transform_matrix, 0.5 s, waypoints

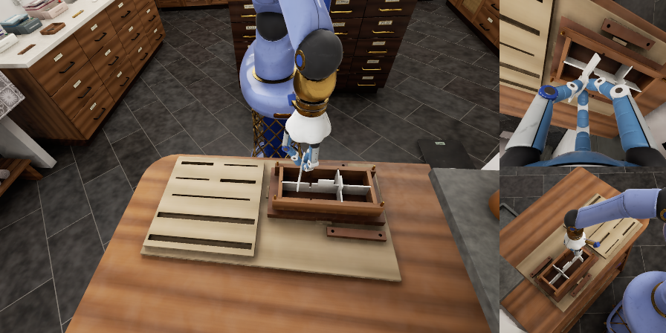R 497 96 154, 5 -2 -100, 14 99 -1, 7, tips 0 -8 147, 11 7 147, -11 7 146. Base. Camera 884 56 610, -62 -14 -77, -13 99 -8
matrix: -0.989 0.135 0.052 0.497 0.135 0.991 -0.017 0.096 -0.054 -0.010 -0.998 0.154; gripper: 0.007; thumb: 0.000 -0.008 0.147; index: 0.011 0.007 0.147; middle: -0.011 0.007 0.146
base: 0.000 0.000 0.000

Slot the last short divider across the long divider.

matrix: -0.998 0.008 0.061 0.499 0.007 1.000 -0.004 0.124 -0.061 -0.004 -0.998 0.138; gripper: 0.000; thumb: 0.000 -0.001 0.143; index: 0.007 0.003 0.144; middle: -0.007 0.001 0.144
